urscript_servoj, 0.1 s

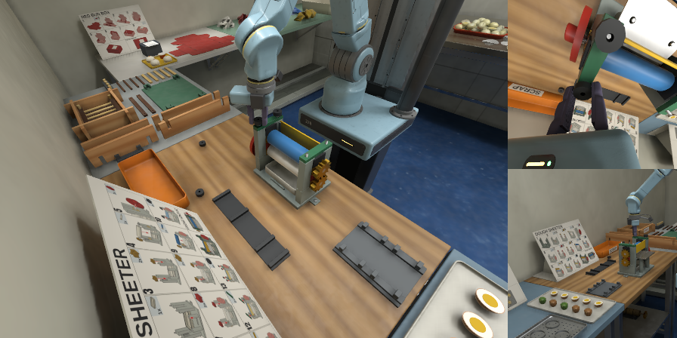R joints 1 20 7 116 -18 52 -41, 484 34 198, -1 -1 -100, -58 81 0, 25. Torso joints 539. Base. Camera 815 449 539, -41 -58 -70, -78 62 -6
servoj([0.0217, 0.3542, 0.1266, 2.0280, -0.3067, 0.9047, -0.7109])
rq_move(168)
set_torso([0.539])
set_base([0.000, 0.000, 0.0000])

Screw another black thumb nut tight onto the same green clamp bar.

servoj([-0.0725, 0.3635, 0.0149, 2.0083, -0.2572, 0.9168, -0.2837])
rq_move(255)
